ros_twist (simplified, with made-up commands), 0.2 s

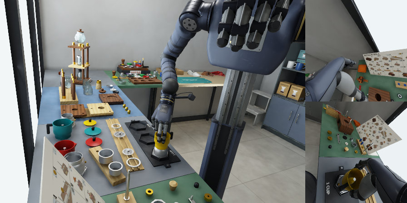R 247 -209 105, 0 1 -100, 97 25 0, 59, tips 8 11 124, 25 83 126, 9 85 125, -10 43 56, -22 42 51. L 630 40 536, 0 0 -100, -100 0 0, 96, tips 15 12 123, 21 -106 124, 4 -106 125, -13 -107 122, -28 -104 102. Base. Camera 949 85 538, -83 -43 -35, -50 86 11

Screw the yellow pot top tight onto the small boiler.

right_twist: {linear: {x: 0.000, y: 0.000, z: 0.000}, angular: {x: -0.02, y: 0.00, z: -0.02}}
right_gripper: {position: 0.043}
right_thumb: {thumb_x: -0.019, thumb_y: -0.070, thumb_z: 0.027}
right_index: {index_x: 0.005, index_y: 0.031, index_z: 0.007}
right_middle: {middle_x: 0.001, middle_y: 0.038, middle_z: 0.014}
right_ring: {ring_x: 0.000, ring_y: 0.000, ring_z: 0.000}
right_little: {little_x: 0.000, little_y: 0.000, little_z: 0.000}
left_twist: {linear: {x: 0.000, y: 0.000, z: 0.000}, angular: {x: 0.00, y: 0.00, z: 0.00}}
left_gripper: {position: 0.096}
left_thumb: {thumb_x: 0.000, thumb_y: 0.000, thumb_z: 0.000}
left_index: {index_x: 0.000, index_y: 0.000, index_z: 0.000}
left_middle: {middle_x: 0.000, middle_y: 0.000, middle_z: 0.000}
left_ring: {ring_x: 0.000, ring_y: 0.000, ring_z: 0.000}
left_little: {little_x: 0.000, little_y: 0.000, little_z: 0.000}
cmd_vel: {linear: {x: 0.000, y: 0.000}, angular: {z: 0.00}}
